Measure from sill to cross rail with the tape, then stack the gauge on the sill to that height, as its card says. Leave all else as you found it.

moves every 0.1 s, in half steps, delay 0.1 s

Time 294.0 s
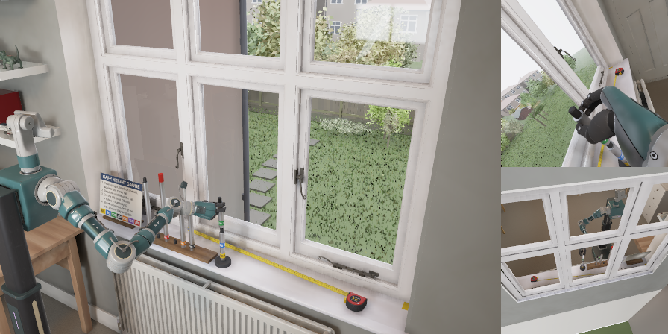C522 R463725681550530581585500448018t515531624i524564625m506565625r490543556l478542551e375729587

R496508500
R496510498
R496510498
R498508498
R498508500e502498498
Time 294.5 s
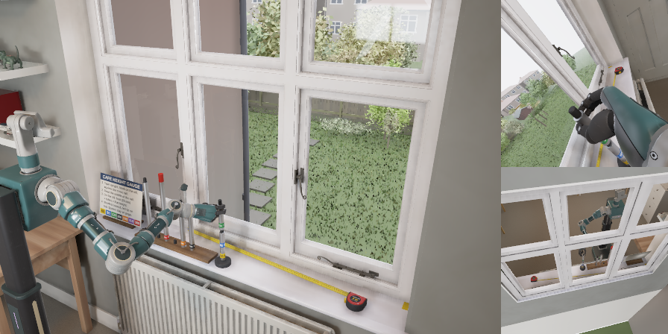C522 R463727681550530581585500448018t515531624i524564625m506565625r490543556l478542551e374731587

R496508500
R496508500
R496508500
R496508500
R496508498
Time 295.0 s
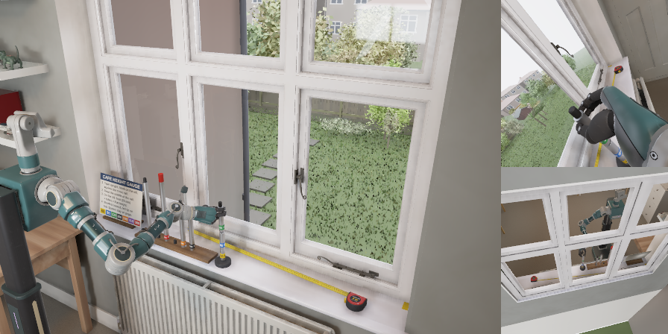C522 R463730681550530581585500448018t515531624i524564625m506565625r490543556l478542551e374732587

R496506498
R496506498
R496506500
R498508500
R498498500500500500500
